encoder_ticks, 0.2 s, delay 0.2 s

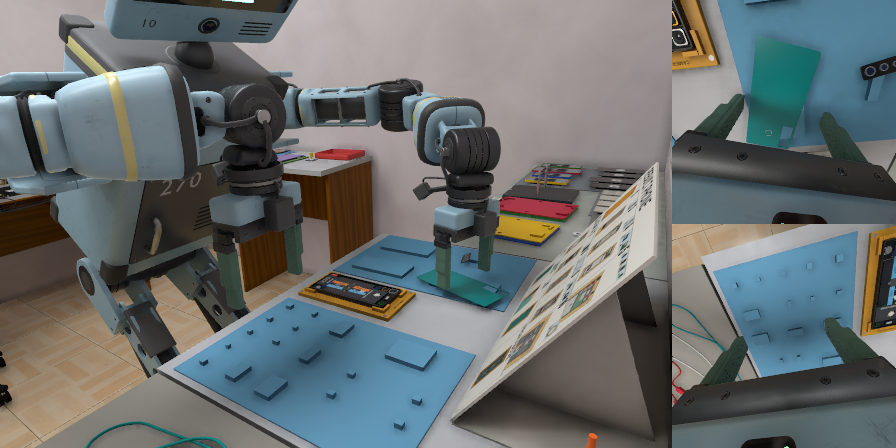R joints 128 46 -91 114 94 -90 68, 476 -196 861, 0 1 -100, 0 100 1, 100. L joints 125 17 -104 66 -83 79 -151, 629 118 782, 0 1 -100, 32 95 0, 97. Torso joints 312. Base. Camera 855 -558 1098, -56 77 -31, 82 58 -5
3502,2571,1008,3343,3112,1024,2820,100,3468,2242,868,2799,1102,2946,333,97,312,0,0,2048

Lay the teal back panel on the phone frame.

3526,2634,996,3370,3127,1020,2784,100,3472,2243,869,2802,1102,2948,335,97,309,0,0,2048
